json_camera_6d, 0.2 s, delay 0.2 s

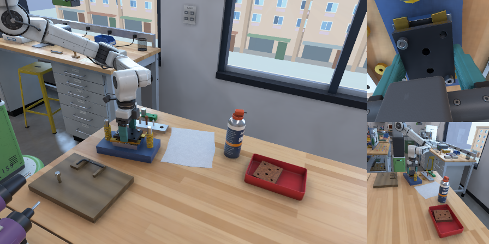R -219 45 1046, -5 86 51, -23 49 -84, 72. Base. Camera 667, 4 -86 -51
{"arm": {"position": [-0.219, 0.045, 1.046], "rotation": [0.973, 0.157, -0.171, -0.227, 0.492, -0.840], "gripper": 0.072}, "base": [0.000, 0.000, 0.000]}

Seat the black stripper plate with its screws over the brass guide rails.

{"arm": {"position": [-0.219, 0.044, 1.045], "rotation": [0.970, 0.157, -0.184, -0.239, 0.492, -0.837], "gripper": 0.063}, "base": [0.000, 0.000, 0.000]}
